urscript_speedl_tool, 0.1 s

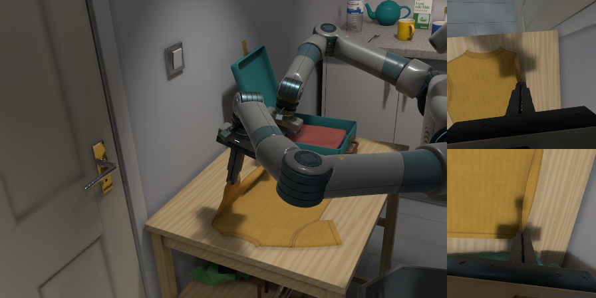R 119 809 1453, -22 97 13, -84 -25 48, 3. L -27 740 1199, -23 96 13, -84 -26 48, 3. Base. Camera 858, -3 47 88, 100 7 0

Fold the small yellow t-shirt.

speedl(in_tool([0.004, -0.043, -0.006, -0.19, 0.00, 0.00]), a=5) # right
rq_move(249) # right
speedl(in_tool([-0.001, -0.123, -0.015, -0.23, 0.00, 0.00]), a=5) # left
rq_move(255) # left
set_base([0.000, 0.000, 0.00])
